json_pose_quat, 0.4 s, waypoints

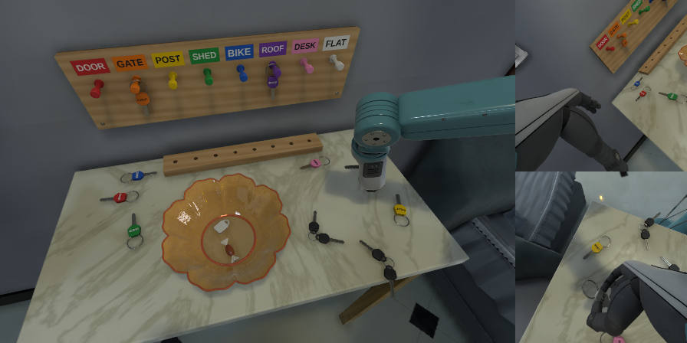R 509 -358 64, 69 -39 -61, -65 4 -76, 11, tips 18 28 107, 18 64 108, 6 44 66. L 451 400 241, -1 0 -100, -99 15 1, 96, tips 15 12 123, 21 -106 124, 4 -106 125. Base. Head -13 49. Camera 175 -17 504, 64 -14 -75, -22 -98 0
{"right": {"position": [0.509, -0.358, 0.064], "rotation": [0.166, -0.561, 0.700, -0.410], "gripper": 0.011, "thumb": [0.018, 0.028, 0.107], "index": [0.018, 0.064, 0.108], "middle": [0.006, 0.044, 0.066]}, "left": {"position": [0.451, 0.400, 0.241], "rotation": [0.001, 0.652, -0.758, -0.004], "gripper": 0.096, "thumb": [0.015, 0.012, 0.123], "index": [0.021, -0.106, 0.124], "middle": [0.004, -0.106, 0.125]}, "base": [0.000, 0.000, 0.000], "head": [-0.219, 0.854]}

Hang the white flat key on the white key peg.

{"right": {"position": [0.548, -0.364, 0.099], "rotation": [0.166, -0.659, 0.528, -0.509], "gripper": 0.000, "thumb": [0.017, 0.031, 0.105], "index": [0.018, 0.060, 0.106]}, "left": {"position": [0.451, 0.400, 0.240]}}
